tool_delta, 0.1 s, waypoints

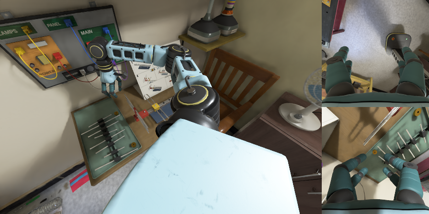R -246 423 433, -5 100 -6, -15 -6 -99, 36, tips 19 -27 131, 19 26 131, -19 26 131, -19 -26 131. L -409 305 -375, 0 100 0, 41 0 91, 112, tips 19 66 131, 19 -66 131, -19 -66 131, -19 66 131. Base. Head -66 52. Camera 1417, 0 79 62, 100 0 0

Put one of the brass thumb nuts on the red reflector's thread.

R445499581505502517499t500500500i500500500m500500500r500500500 L500499500 B500500500 E503500
